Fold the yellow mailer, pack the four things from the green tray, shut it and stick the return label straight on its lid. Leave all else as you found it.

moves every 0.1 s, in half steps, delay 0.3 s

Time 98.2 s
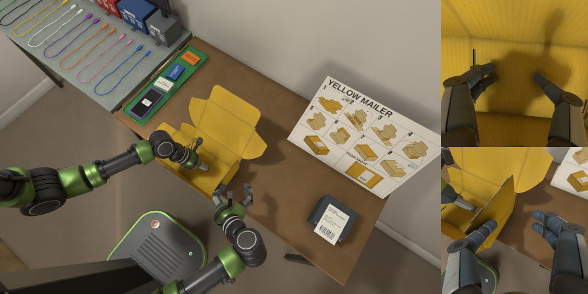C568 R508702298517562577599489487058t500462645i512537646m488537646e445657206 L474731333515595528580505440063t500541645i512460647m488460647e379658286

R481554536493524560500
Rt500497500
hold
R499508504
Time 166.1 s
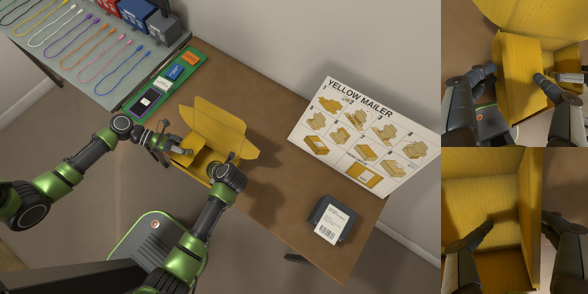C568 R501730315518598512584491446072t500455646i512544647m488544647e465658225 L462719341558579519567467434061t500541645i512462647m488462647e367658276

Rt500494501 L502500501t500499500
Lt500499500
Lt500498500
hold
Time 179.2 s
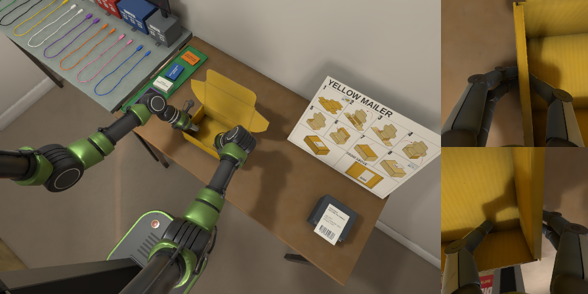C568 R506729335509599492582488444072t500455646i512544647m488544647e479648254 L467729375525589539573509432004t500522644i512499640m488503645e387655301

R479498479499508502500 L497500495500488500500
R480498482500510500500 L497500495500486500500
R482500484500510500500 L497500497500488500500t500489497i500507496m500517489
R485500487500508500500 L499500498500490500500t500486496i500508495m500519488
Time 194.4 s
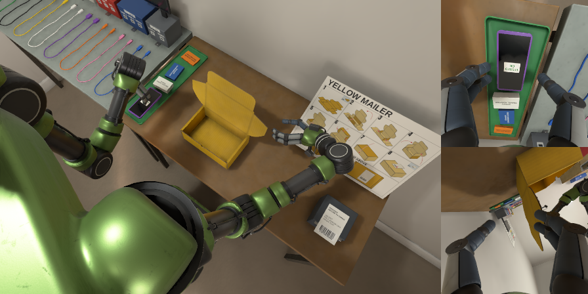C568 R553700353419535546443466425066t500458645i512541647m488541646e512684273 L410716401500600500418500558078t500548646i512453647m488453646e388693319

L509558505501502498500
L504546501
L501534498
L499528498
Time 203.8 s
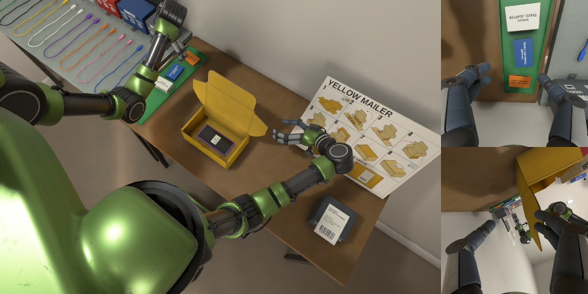C568 R553701353419535546443466425066t500458645i512541647m488541646e512684272 L446705442503600499421503561079t500548645i512452647m488453646e415678363

L494520498
hold
hold
hold
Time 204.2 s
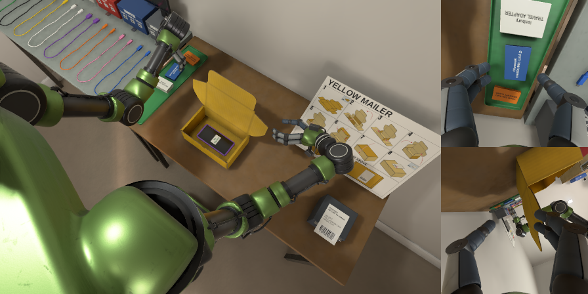C568 R553701353419535546443466425066t500458645i512541647m488541646e512684272 L443717443500600499413500549079t500548645i512452647m488453646e414679362

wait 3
L497532503500502500500t500495500i500505500m500505500
L497564510
L496572507500502500500i500505500m500505500
L496556505t500496500m500503500
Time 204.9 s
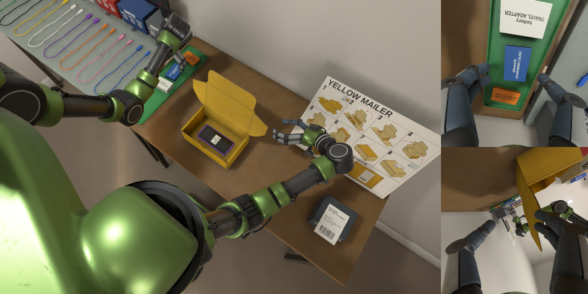C568 R553701353419535546443466425066t500458645i512541647m488541646e512684272 L443718443500600500413500549077t500547645i512453647m488454646e414680362

L498538501t500499500i500501500m500501500
L498528499i500501500
L499518498
hold
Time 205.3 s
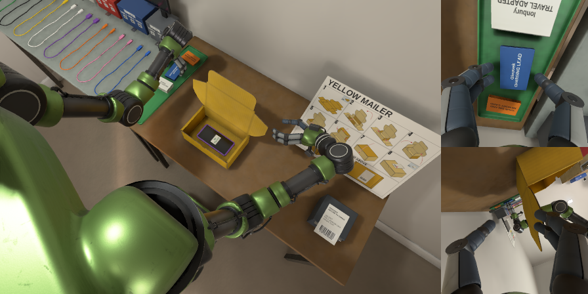C568 R553701353419535546443466425066t500458645i512541647m488541646e512684272 L443728444500600499413500550067t500542645i512458647m488458646e414680362

hold
hold
L498500499
hold
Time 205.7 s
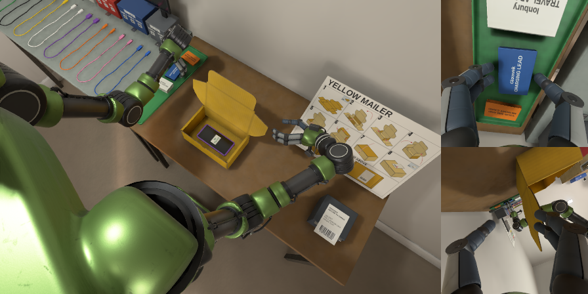C568 R553701353419535546443466425066t500458645i512541647m488541646e512684272 L443731444500600500413500550067t500543645i512458647m488458646e413680361

Lt500496500i500504500m500504500
Lt500488500i500512500m500512500
Lt500488500i500512500m500512500
Lt500489500i500511500m500512500
Lt500497499i500501499m500501499
Lt500492498i500505499m500504499
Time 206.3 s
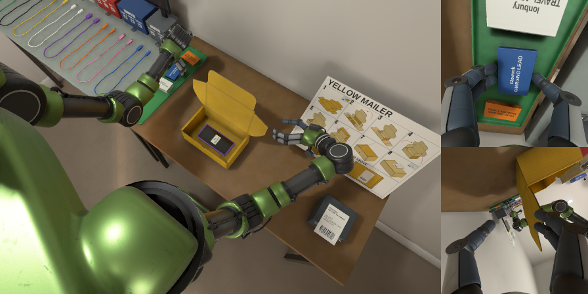C568 R553701353419535546443466425066t500458645i512541647m488541646e512684272 L443731444500600500413500550054t500536646i512465647m488465647e413680361

Lt500487497i500509498m500508498
Li500510498m500510498
Lt500487497i500512498m500512498
hold
hold
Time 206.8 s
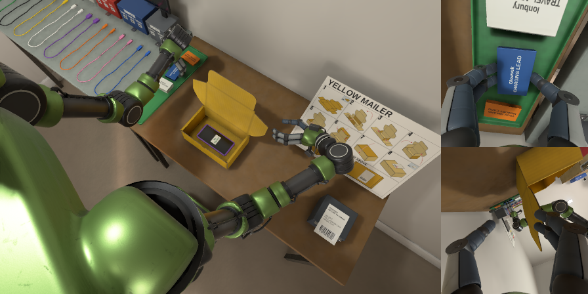C568 R553701353419535546443466425066t500458645i512541647m488541646e512684272 L443731444500600500413500550051t500533645i512466647m488466646e413680361

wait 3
L499494498
L498468493499504502500
L496440484499508504500
L494420457497522512500
L492414425495534519500
L496422395491546524500
L503432378489550524500
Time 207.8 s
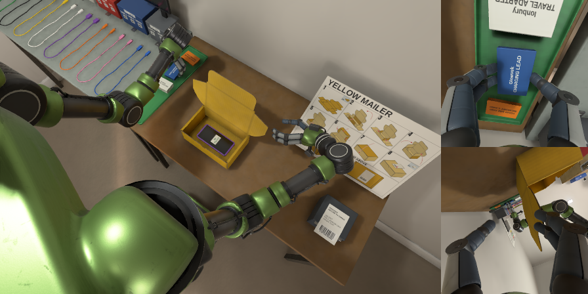C568 R553701353419535546443466425066t500458645i512541647m488541646e512684272 L443727443499600500414499551050t500533645i512466647m488466646e413680361

L513444366488554521500
L520454362488558520500
L528462358489562516500
L536470358490566512500
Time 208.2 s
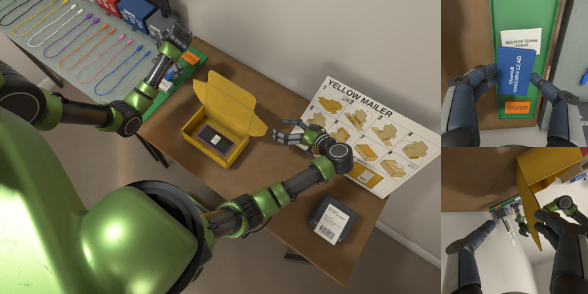C568 R553700353419535546443466425066t500458645i512541647m488541646e512684272 L442714427486599498430492571050t500533645i512466647m488466646e411686349

L547476362492568506500
L557484364493572502500
L571490373493574496500
L582498380494574492500
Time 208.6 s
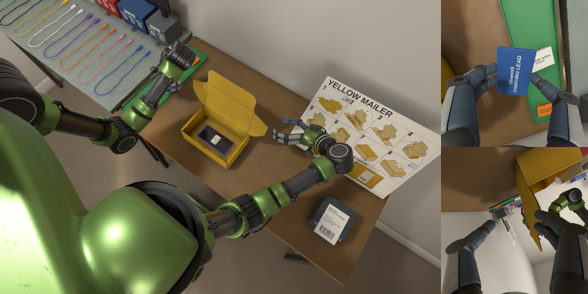C568 R553701353419535546443466425066t500458645i512541647m488541646e512684272 L447708405477597499458491591050t500533645i512466647m488466646e407690336

L594504389493570490500
L601510393493566488500
L607514399492562485500
L610518404492558483500
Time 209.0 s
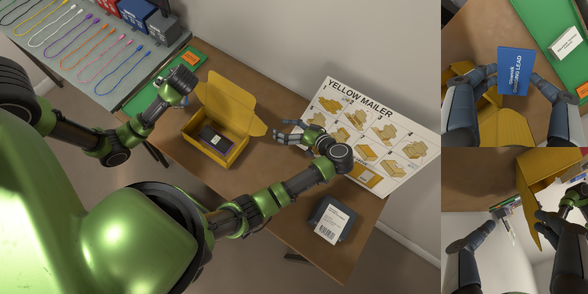C568 R553701353419535546443466425066t500458645i512541647m488541646e512684272 L456706388479598504492494599050t500533645i512466647m488466646e403692329

L612522407490554483500
L612526407490550485500
L612530407488546484500
L609534410487544486500
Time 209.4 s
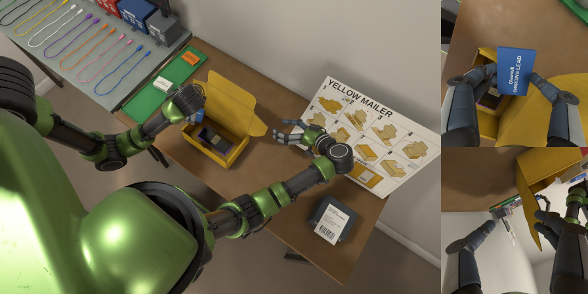C568 R553701353419535546443466425066t500458645i512541647m488541646e512684273 L475708370488599507530496595050t500533645i512466647m488466646e403692325

L595534421487538488500
L577540434490530491500
L550562456
L526584474495510495500
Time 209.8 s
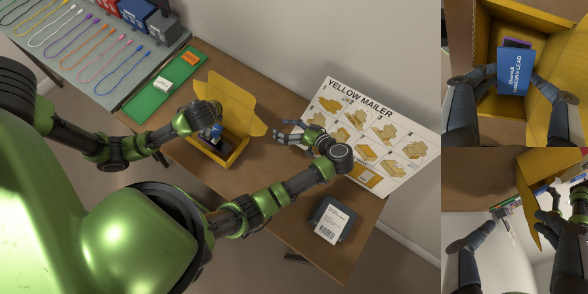C568 R553701353419535546443466425066t500458645i512541647m488541646e512684273 L492713356496600504552499585050t500533645i512466647m488466646e408691324

L510580488
L502560494
L499532498
hold
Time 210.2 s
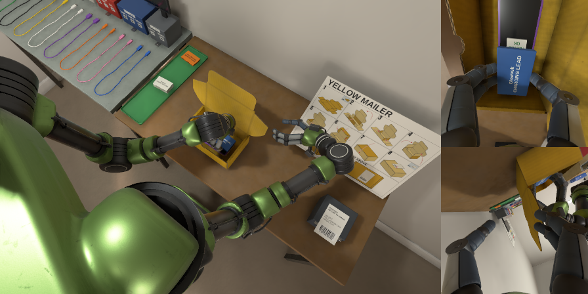C568 R553701353419535546443466425066t500458645i512541647m488541646e512684272 L501723349499600500561500579050t500533645i512466647m488466646e408691323

hold
hold
hold
hold
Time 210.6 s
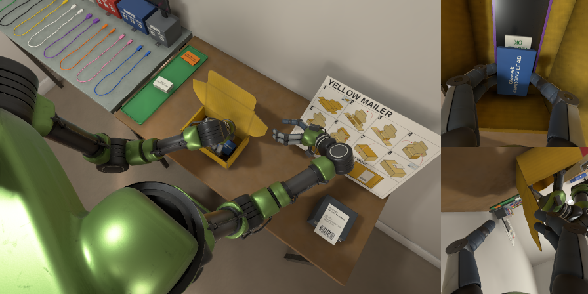C568 R553701353419535546443466425066t500458645i512541647m488541646e512684272 L501729348500600500561500579050t500533645i512466647m488466646e406692323

hold
hold
L498496501
hold
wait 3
